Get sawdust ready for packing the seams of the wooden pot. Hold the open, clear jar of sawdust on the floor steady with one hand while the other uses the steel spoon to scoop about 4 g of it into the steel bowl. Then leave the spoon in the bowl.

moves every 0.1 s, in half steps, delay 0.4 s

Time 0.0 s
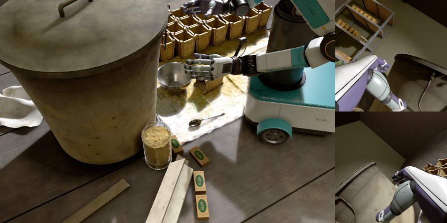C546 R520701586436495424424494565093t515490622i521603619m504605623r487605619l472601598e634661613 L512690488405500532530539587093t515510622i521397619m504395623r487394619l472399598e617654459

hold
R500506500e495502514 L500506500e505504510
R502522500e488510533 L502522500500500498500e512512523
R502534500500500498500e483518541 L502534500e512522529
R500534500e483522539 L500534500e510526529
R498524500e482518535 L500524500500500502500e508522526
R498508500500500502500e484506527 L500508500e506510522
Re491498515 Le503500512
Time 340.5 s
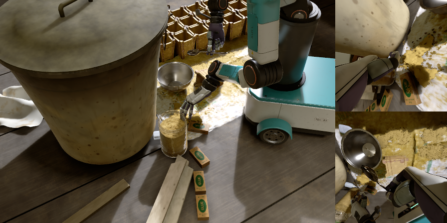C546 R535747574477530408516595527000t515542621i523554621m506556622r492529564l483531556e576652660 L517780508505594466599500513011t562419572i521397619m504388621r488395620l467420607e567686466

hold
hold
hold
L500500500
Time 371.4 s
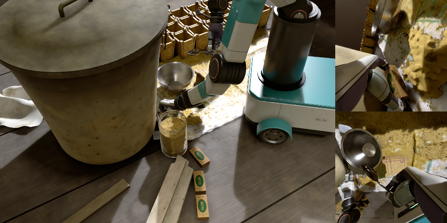C546 R536747574477530407516595527000t515541620i524554621m506555622r492529564l483531556e577652660 L483797518458588477545498411087t515508622i524407622m506405624r492471567l483469559e539686470

L528500502
L526500502
L522496500
L510480497
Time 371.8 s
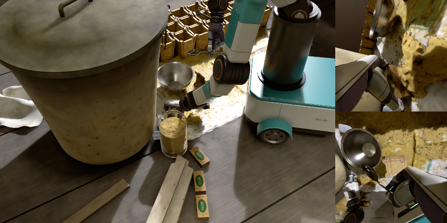C546 R536747574477530407516595527000t515541620i524554621m506555622r492529564l483531556e577652659 L489798518458588477545498411087t515508622i524407622m506405624r492471567l483469559e543686469

L500466496500498500500
L497466490500488500500
L503476484500478500500
L511488481500470500500
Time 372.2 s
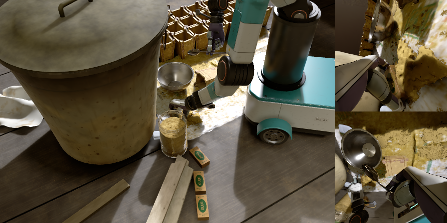C546 R536747574477530407516595527000t515541620i524554621m506555622r492529564l483531556e577652660 L495798519458588477545498411087t515508622i524407622m506405624r492471567l483469559e546686467

L513496479500466500500e520504503
Rt502510496i497492497 L515498479500466500500e521504509
R500498500 L512498477498466502500e523506512
L515500479498464502500
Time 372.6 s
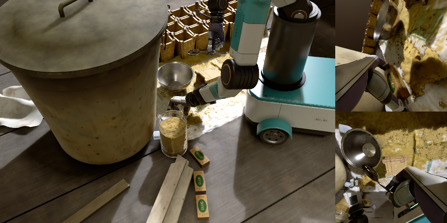C546 R536747574477530407516595527000t515541620i524554621m506555622r492529564l483531556e577652660 L495791516461588473553498415087t515508622i524407622m506405624r492471567l483469559e549685461

L514502479500464500500
L512500477500464500500
L510500477500464500500
L512500477500466500500
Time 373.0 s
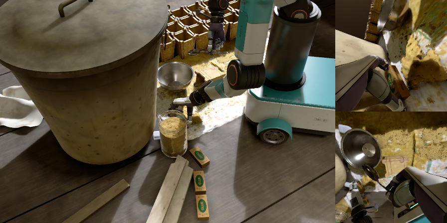C546 R536747574477530408516595527000t516541621i523554621m506555622r492529564l483531556e577652659 L499791511469588464573498431087t515508622i524407622m506405624r492471567l483469559e554685462

L513500479500466500500
L512500477498466500500
L513502479498466500500
L509512483500472500500
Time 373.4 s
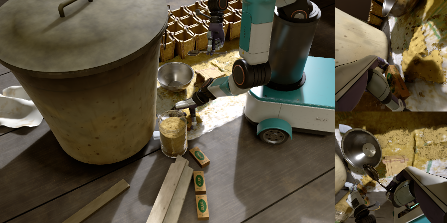C546 R535747574477530407516595527000t516541621i523554621m506555622r492529564l483531556e577652659 L502791506480588457589498454087t515508622i524407622m506405624r492471567l483469559e559687466

L507524489500482500500
L504528494498490500500
L500524502
L499514512
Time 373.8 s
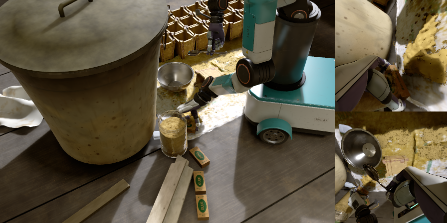C546 R536747574477530407516595527000t516541621i523554621m506555622r492529564l483531556e577652659 L505792501492588452598497479087t515508622i524407622m506405624r492471567l483469559e562688470

L500504522500498500500
L502500528
L502498528500496500500
L502500524
